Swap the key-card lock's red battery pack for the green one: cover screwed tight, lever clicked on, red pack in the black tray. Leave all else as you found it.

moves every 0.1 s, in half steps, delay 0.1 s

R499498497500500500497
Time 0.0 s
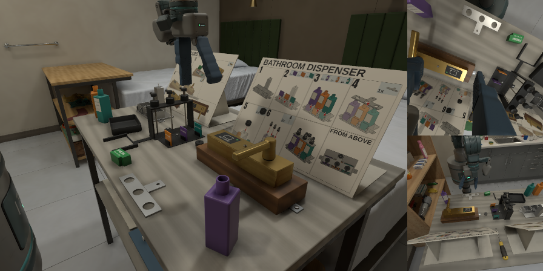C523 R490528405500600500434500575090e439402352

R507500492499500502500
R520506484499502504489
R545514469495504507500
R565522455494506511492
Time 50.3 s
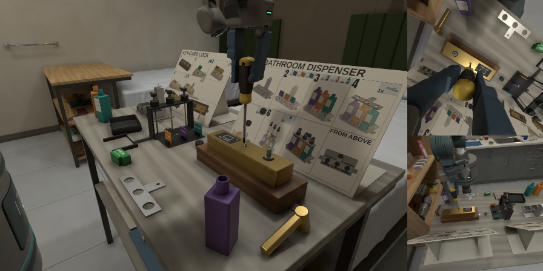C523 R520524389500600500431500572031e453407345

R513496517501628498500
R517496512501630498500
R520496509501630498500
R521498505501628498500
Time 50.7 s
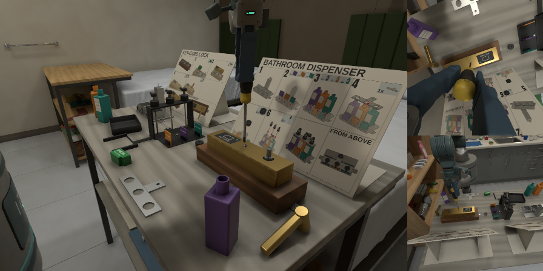C523 R523524393500600501513499599031e455409347

R522498499498628499500
R519498494498628499500
R517496489499622497500
R510496491501592498500
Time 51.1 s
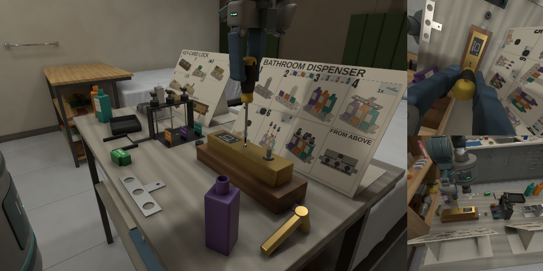C523 R528524392500600500585500553031e457412348

R503496492501554498500
R499500497500524500500
R498502499
R497510501
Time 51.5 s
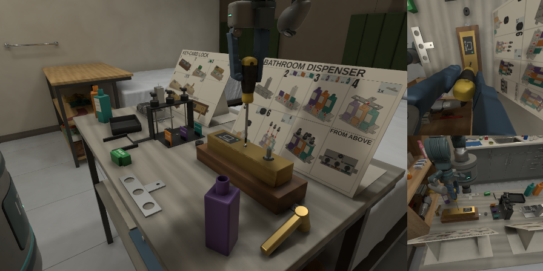C523 R529524391500600500598500520031e458412347

R498514499
R496510499
hold
hold
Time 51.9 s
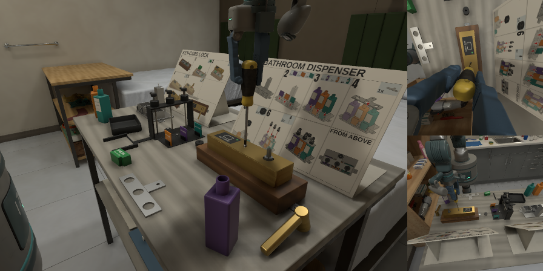C523 R529526391500600500598500520031e459413348

R490504505500452500500
R481504510500402500500
R473504510500374500500
R473504503500372500500
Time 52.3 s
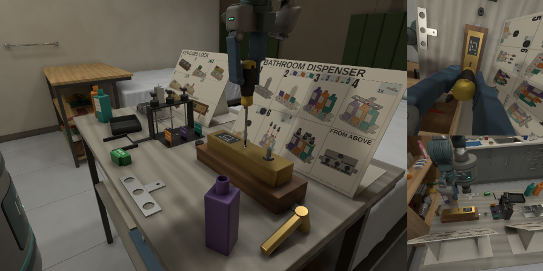C523 R527526393501600500581500558031e458413348

R473504497501372503500
R475504491501372504500
R477504486501372504500
R479504482499372504500
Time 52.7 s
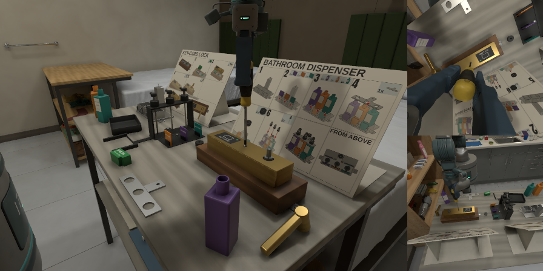C523 R523526392501600500508500600031e455410348

R480504478499372504500
R485504476499372504500
R490504473499372504500
R497504473497372503500
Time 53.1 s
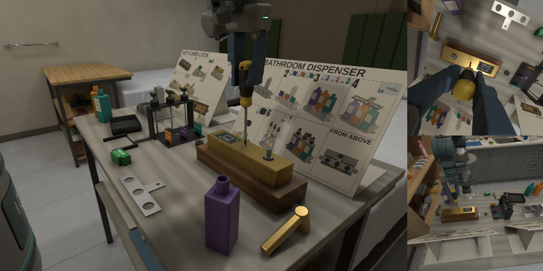C523 R520526389501600501428500570031e453408346

R500504475497372503500
R506504477496372501500
R510504478496372501500
R515504482496372501500
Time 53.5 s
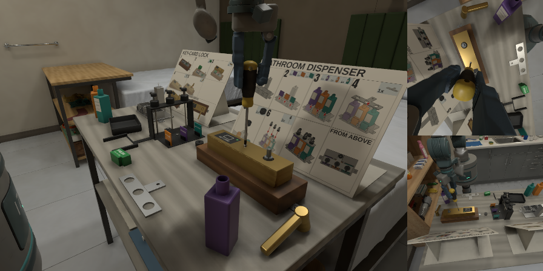C523 R521526385500600502401501490031e454407343

R518504485496372501500
R520504490496372499500
R520504497496372499500
R519504500497372497500
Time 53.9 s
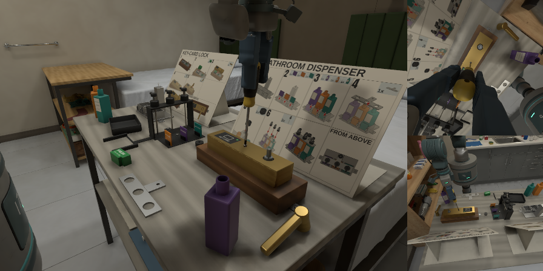C523 R525526383499600502444501417031e456408343

R517504506497372497500
R512502508499380497500
R506494506499420497500
R500486500499470497500
